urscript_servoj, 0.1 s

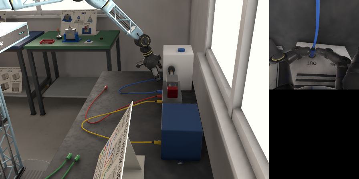R joints -34 79 -12 60 6 22 -66, 902 398 53, 37 4 -93, -7 100 1, 11, tips 0 -21 158, 30 126 156, 0 13 160, -30 132 150. Torso joints 770. Camera 910 -1201 749, -9 90 -43, 100 9 -4
servoj([-0.5912, 1.3807, -0.2168, 1.0506, 0.1071, 0.3765, -1.1475])
rq_move(237)
set_thumb([0.000, -0.021, 0.158])
set_index([0.030, 0.126, 0.156])
set_middle([0.000, 0.013, 0.160])
set_ring([-0.030, 0.132, 0.150])
set_torso([0.770])

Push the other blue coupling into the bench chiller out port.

servoj([-0.5928, 1.3802, -0.2179, 1.0520, 0.1070, 0.3759, -1.1465])
rq_move(235)
set_thumb([0.000, -0.022, 0.157])
set_index([0.030, 0.125, 0.156])
set_middle([0.000, 0.014, 0.159])
set_ring([-0.030, 0.132, 0.151])
